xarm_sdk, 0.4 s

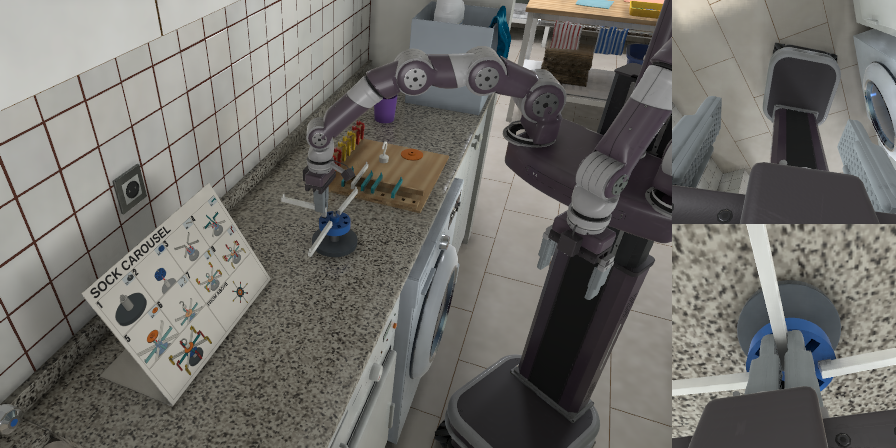R 487 -505 118, -1 0 -100, -87 -50 0, 8. L 383 156 280, 0 0 -100, 0 -100 0, 94. Base. Camera 1200 506 971, -48 -64 -59, -80 60 0
right.set_servo_cartesian([487.4, -504.8, 117.9, 179.8, 0.3, -59.9])
right.set_gripper_position(70)
left.set_servo_cartesian([383.2, 155.6, 280.1, -179.9, 0.1, 0.0])
left.set_gripper_position(850)
base.move(0.0, 0.0, 0.0)

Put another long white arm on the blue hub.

right.set_servo_cartesian([487.0, -504.7, 106.8, 179.9, 0.2, -59.9])
right.set_gripper_position(0)
left.set_servo_cartesian([383.4, 155.7, 280.0, -180.0, 0.1, 0.0])
base.move(0.0, 0.1, 0.0)
